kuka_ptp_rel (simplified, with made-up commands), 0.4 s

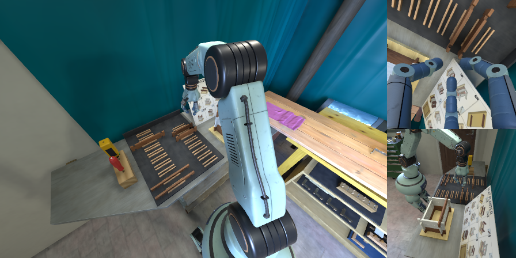R joints 19 28 81 2 65 -19, 520 -177 210, -1 -1 -100, 100 -1 -1, 32, tips 0 -24 146, 20 12 146, -21 12 147. Torso joints 290. Base. Head -36 47. Camera 36 163 691, 55 -40 -73, -59 -81 0

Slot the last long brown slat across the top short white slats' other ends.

PTP_REL {A1 -9.83, A2 3.09, A3 -0.68, A4 -1.22, A5 -2.62, A6 10.27}
GRIP(31.8)
